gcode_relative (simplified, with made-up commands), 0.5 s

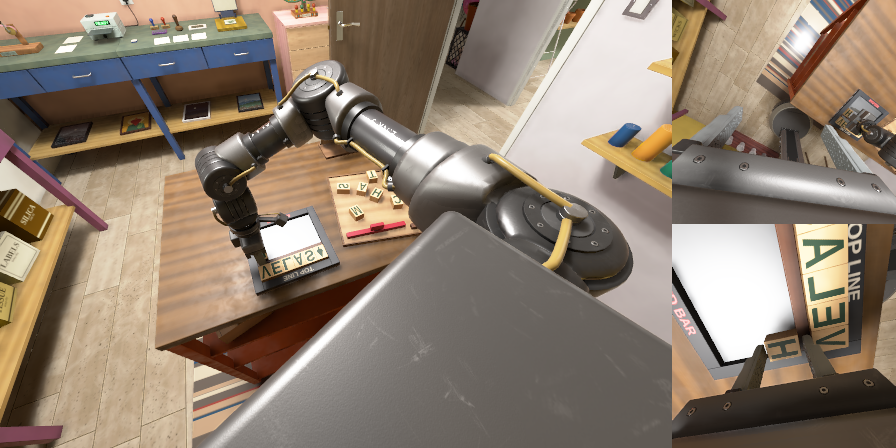R 496 -138 896, 0 0 -100, -94 35 -1, 51. L 583 238 1314, 1 0 -100, 0 -100 0, 110. Base. Head -43 53. Camera 88 -51 1489, 45 -41 -79, -68 -73 -1

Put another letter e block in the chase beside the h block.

T1 G91 G1 X-0.3 Y-5.7 Z32.9 A0.4 B0.2 C1.0 S49.5
